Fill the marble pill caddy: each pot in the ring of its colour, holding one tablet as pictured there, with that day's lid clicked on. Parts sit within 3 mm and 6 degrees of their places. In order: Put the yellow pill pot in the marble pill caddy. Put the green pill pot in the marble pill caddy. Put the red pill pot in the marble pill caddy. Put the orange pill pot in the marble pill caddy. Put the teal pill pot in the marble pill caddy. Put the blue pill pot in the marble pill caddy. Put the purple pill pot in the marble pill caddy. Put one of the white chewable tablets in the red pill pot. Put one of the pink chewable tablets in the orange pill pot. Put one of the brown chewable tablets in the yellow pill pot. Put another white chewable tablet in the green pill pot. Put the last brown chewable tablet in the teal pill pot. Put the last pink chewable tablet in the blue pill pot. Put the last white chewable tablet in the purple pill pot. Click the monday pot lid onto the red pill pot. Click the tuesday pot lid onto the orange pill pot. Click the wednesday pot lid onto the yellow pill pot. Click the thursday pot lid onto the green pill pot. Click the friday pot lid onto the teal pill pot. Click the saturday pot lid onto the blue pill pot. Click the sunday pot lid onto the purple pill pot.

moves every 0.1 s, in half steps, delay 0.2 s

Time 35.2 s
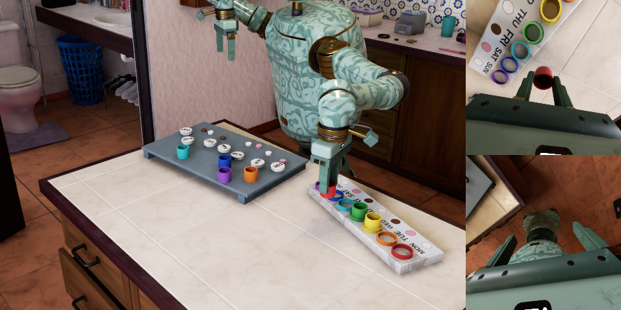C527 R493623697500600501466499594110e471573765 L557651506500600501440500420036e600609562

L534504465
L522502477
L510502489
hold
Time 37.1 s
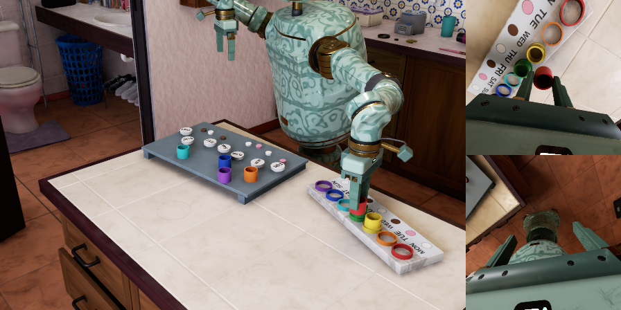C527 R493623696500600501466499594110e471573765 L570653494500600500440500420036e595610560

B487534500
B486537500
B486537500
B487535500
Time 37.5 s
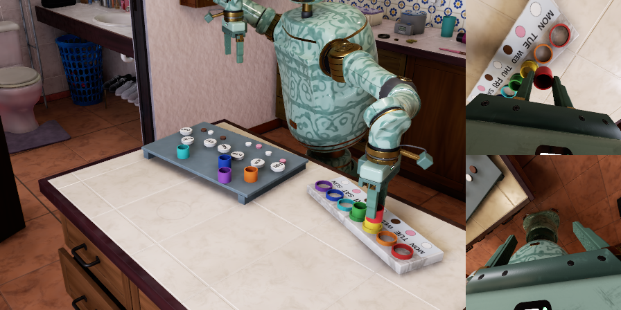C527 R500623688500600501466499594110e478573756 L577653485500600500440500420036e603610552

B489530500
B492522500
B495512500
hold
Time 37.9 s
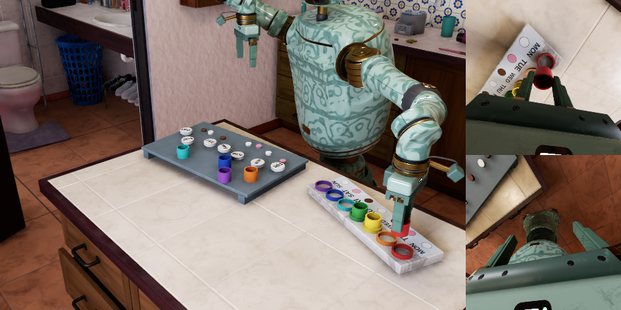C527 R512623674500600501466499594110e488573744 L588654472500600500440500420036e613610540

hold
hold
hold
hold
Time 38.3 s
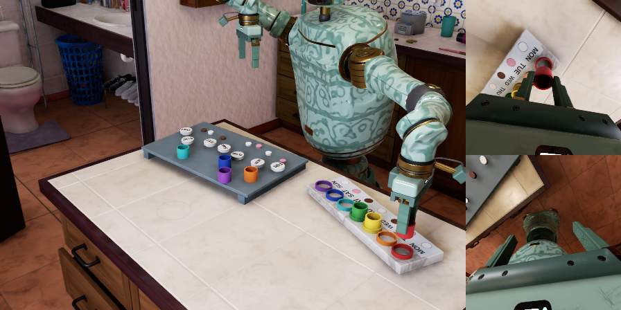C527 R513623674500600501466499594110e491573742 L589653471500600500440500420036e615610537

hold
hold
L501510498
L501524498
L503534499
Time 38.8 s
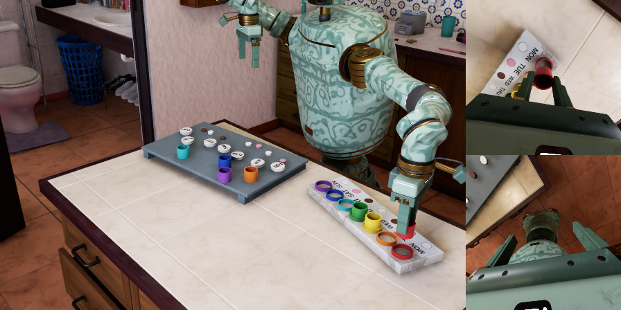C527 R513623673500600501466499594110e491573742 L589653471500600500440500420036e615610537

L502536501
L502534501
L500528500
L500520500
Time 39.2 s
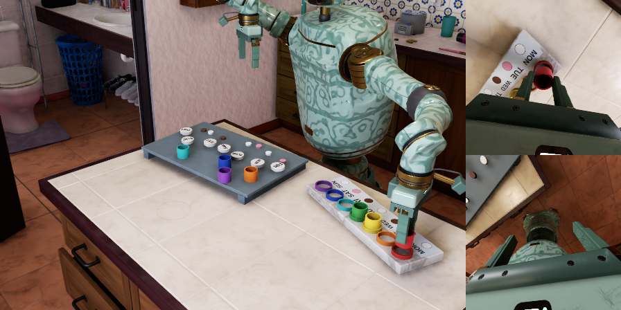C527 R513623673500600501466499594110e491573742 L589659470500600500440500420036e616611538

L499512502
hold
hold
hold
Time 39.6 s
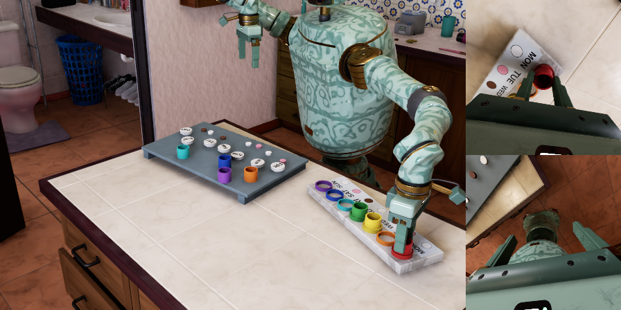C527 R513623673500600501466499594110e491573742 L589665470500600500440500420036e616611538

L502498501500500500510
hold
hold
L500500500
hold
